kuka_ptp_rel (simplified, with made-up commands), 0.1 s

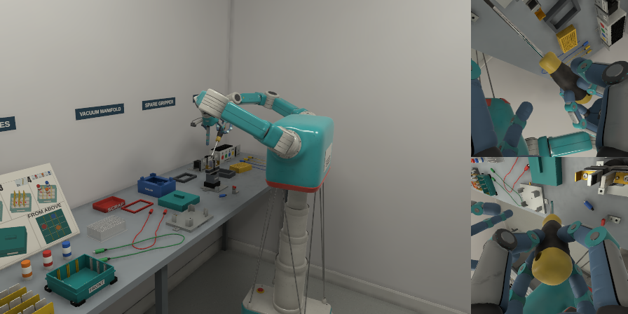R joints 97 55 -75 101 -53 51 25, 446 -22 1168, 0 71 -71, -82 -40 -40, 22, tips 0 -15 123, 20 0 122, 0 21 122, -19 0 122. L joints 114 61 -95 102 -37 50 48, 444 61 1180, 0 -64 -77, 100 0 0, 60, tips 0 37 123, 95 0 110, 0 -36 123, -98 0 107. Torso joints 479. Base. Camera -329 1670 1549, 36 -89 -27, -92 -39 4

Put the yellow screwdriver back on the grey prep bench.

R: PTP_REL {A1 -1.55, A2 0.06, A3 0.89, A4 0.61, A5 -0.24, A6 -1.14, A7 -3.00}
R: GRIP(7.4)
L: GRIP(60.2)
